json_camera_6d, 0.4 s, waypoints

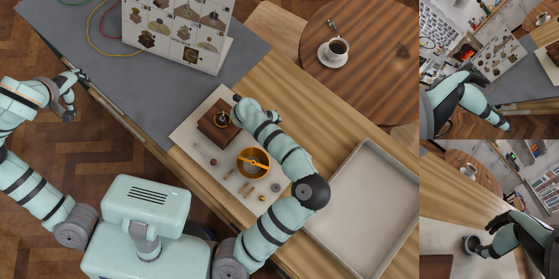R 194 -57 1057, -1 31 95, 97 -23 9, 37, tips 13 15 104, 18 64 105, 3 64 105. L -331 -111 771, 0 31 95, -21 93 -30, 81, tips 13 10 103, 18 -89 104, 3 -90 105. Base. Camera 1073, 0 -30 -95
{"right": {"position": [0.194, -0.057, 1.057], "rotation": [-0.250, -0.923, 0.293, 0.968, -0.235, 0.087], "gripper": 0.037, "thumb": [0.013, 0.015, 0.104], "index": [0.018, 0.064, 0.105], "middle": [0.003, 0.064, 0.105]}, "left": {"position": [-0.331, -0.111, 0.771], "rotation": [0.977, 0.205, -0.064, -0.215, 0.930, -0.299], "gripper": 0.081, "thumb": [0.013, 0.010, 0.103], "index": [0.018, -0.089, 0.104], "middle": [0.003, -0.090, 0.105]}, "base": [0.000, 0.000, 0.000]}

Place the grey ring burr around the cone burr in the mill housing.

{"right": {"position": [0.196, -0.057, 1.059], "rotation": [-0.248, -0.923, 0.294, 0.969, -0.233, 0.084], "gripper": 0.037, "thumb": [0.013, 0.015, 0.104], "index": [0.018, 0.064, 0.105], "middle": [0.004, 0.063, 0.105]}, "left": {"position": [-0.331, -0.111, 0.771], "rotation": [0.977, 0.205, -0.064, -0.215, 0.930, -0.299], "gripper": 0.081, "thumb": [0.013, 0.010, 0.103], "index": [0.018, -0.089, 0.104], "middle": [0.003, -0.090, 0.105]}, "base": [0.000, 0.000, 0.000]}
